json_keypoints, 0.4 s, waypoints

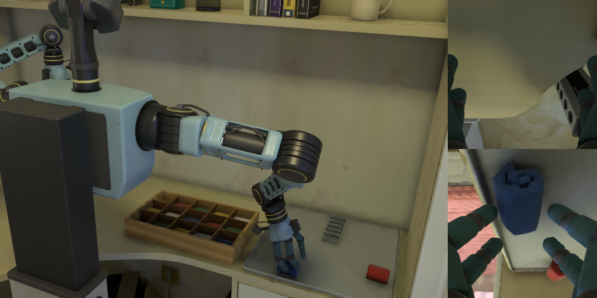R 288 -485 51, -1 -42 -91, 100 -3 0, 44, tips 19 -29 131, 19 30 131, -19 29 131, -19 -28 131. L 311 341 394, 0 0 -100, 0 -100 0, 112, tips 19 66 131, 19 -66 131, -19 -66 131, -19 66 131. Base. Camera -772 -703 808, 86 36 -37, 40 -92 3
{"right": {"points": [289.5, -434.6, 160.0, 256.6, -484.6, 51.2, 320.2, -486.3, 51.3], "thumb": [18.5, -29.5, 130.9], "index": [18.6, 30.3, 131.0], "middle": [-18.6, 28.7, 130.8], "ring": [-18.6, -28.1, 131.0]}, "left": {"points": [310.7, 340.6, 514.2, 310.5, 274.8, 394.2, 310.5, 406.5, 394.2], "thumb": [18.6, 66.1, 131.0], "index": [18.6, -66.1, 131.0], "middle": [-18.6, -66.1, 131.0], "ring": [-18.6, 66.1, 131.0]}, "base": [0.0, 0.0, 0.000]}

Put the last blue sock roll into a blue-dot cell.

{"right": {"points": [289.8, -434.7, 159.9, 266.9, -484.9, 51.1, 310.4, -486.1, 51.2], "thumb": [18.5, -17.9, 128.6], "index": [18.6, 13.9, 127.9], "middle": [-18.6, 13.9, 127.6], "ring": [-18.6, -13.0, 127.3]}, "left": {"points": [311.2, 340.8, 514.1, 311.0, 274.7, 394.2, 310.9, 406.4, 394.0]}, "base": [0.0, -0.1, 0.000]}
